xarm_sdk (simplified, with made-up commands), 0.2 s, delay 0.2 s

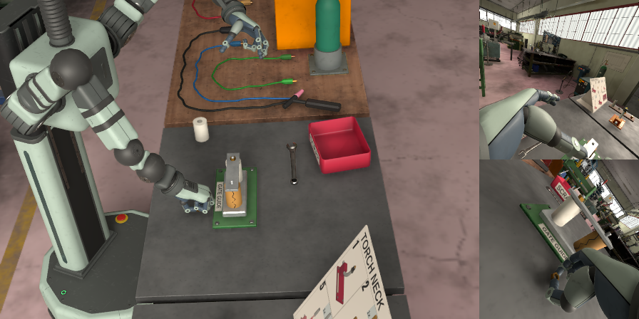R 525 -189 0, 0 1 -100, 87 49 0, 3, tips 15 26 90, 16 46 92, 5 37 53, -8 36 47. L 549 76 319, 11 -90 -43, -99 -12 1, 81, tips 13 11 103, 20 -89 104, 5 -89 105, -9 -33 56. Base. Camera 1237 -1260 1247, -36 67 -65, 91 41 -8
right.set_servo_cartesian([525.2, -189.1, 0.3, 179.9, -0.7, 119.2])
right.set_gripper_position(33)
right.move_thumb(14.6, 26.0, 90.3)
right.move_index(15.5, 46.1, 92.2)
right.move_middle(5.4, 37.3, 53.1)
right.move_ring(-8.2, 36.5, 47.0)
left.set_servo_cartesian([548.9, 76.1, 318.7, 178.5, -64.5, -81.6])
left.set_gripper_position(850)
left.move_thumb(12.6, 10.6, 103.2)
left.move_index(19.7, -88.9, 104.3)
left.move_middle(5.3, -89.4, 105.3)
left.move_ring(-8.7, -33.4, 55.9)
base.move(0.0, 0.0, 0.0)

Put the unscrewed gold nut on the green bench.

right.set_servo_cartesian([526.0, -188.8, -4.0, 179.9, -0.7, 119.4])
right.set_gripper_position(0)
right.move_thumb(15.3, 32.9, 87.3)
right.move_index(17.1, 38.1, 87.8)
right.move_middle(5.4, 37.3, 53.0)
right.move_ring(-8.2, 36.6, 47.0)
left.set_servo_cartesian([548.7, 76.0, 318.7, 178.7, -64.5, -81.7])
left.move_thumb(12.6, 10.3, 103.3)
left.move_index(19.2, -89.0, 104.3)
left.move_middle(4.8, -89.5, 105.3)
left.move_ring(-8.7, -33.4, 55.8)
base.move(-0.1, 0.1, 0.0)
